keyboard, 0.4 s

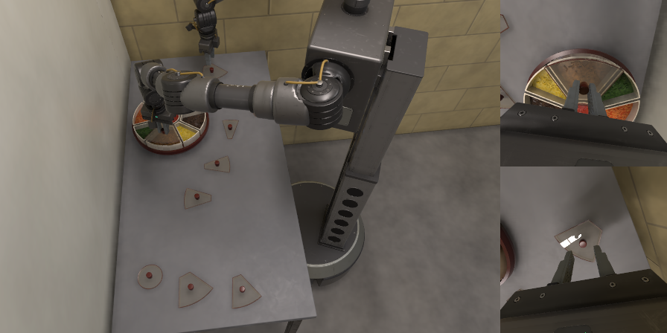R -177 1173 1313, 0 100 0, 24 0 97, 38. L -330 1166 919, 0 100 0, -97 0 24, 16. Base. Camera 1257, 0 84 54, 100 0 0

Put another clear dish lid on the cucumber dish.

R> f46 s2 L> f13 w1 x16
